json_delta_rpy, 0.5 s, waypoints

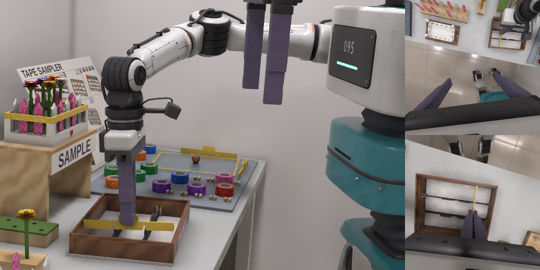R 519 -25 60, -7 2 -100, 23 97 0, 2. L 345 188 337, 0 0 -100, 0 -100 0, 128. Camera 557 1064 458, -15 -97 -21, -99 14 6

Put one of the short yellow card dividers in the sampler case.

{"right": {"position": {"x": 0.1, "y": -0.2, "z": -16.0}, "rotation": {"roll": -0.8, "pitch": -3.9, "yaw": 0.1}, "grip": 0.00}, "left": {"position": {"x": 1.6, "y": 0.0, "z": -0.6}, "rotation": {"roll": 0.0, "pitch": 0.0, "yaw": -0.1}}}
